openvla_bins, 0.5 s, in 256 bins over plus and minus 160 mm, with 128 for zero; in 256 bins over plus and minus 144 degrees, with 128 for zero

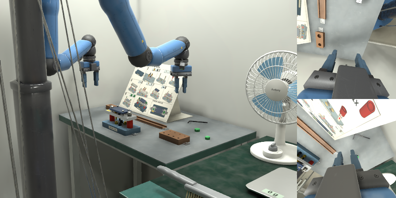R 157 -42 1691, 0 98 22, 99 -3 15, 26. L -309 -79 1843, 1 97 23, -77 15 -62, 60. Base. Camera 511, 0 -97 -23

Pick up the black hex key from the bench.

200 121 136 128 82 117 72 128 128 128 128 128 128 162 128 128 128
